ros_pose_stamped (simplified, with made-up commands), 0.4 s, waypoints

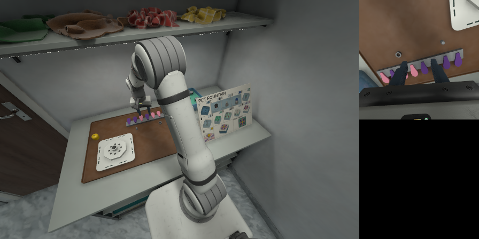R 594 89 155, 6 -2 -100, 28 96 0, 48. Base. Camera -4 118 707, 61 -28 -74, -41 -91 0
pose: {position: {x: 0.5940, y: 0.0894, z: 0.1551}, orientation: {x: 0.141, y: 0.989, z: -0.006, w: 0.032}}
gripper: {position: 0.0483}
base: {forward: 0.0000, left: 0.0000, turn_left: 0.000}

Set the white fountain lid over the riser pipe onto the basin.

pose: {position: {x: 0.5374, y: 0.2279, z: 0.1345}, orientation: {x: 0.081, y: 0.997, z: 0.000, w: 0.013}}
base: {forward: -0.0001, left: 0.0000, turn_left: 0.000}
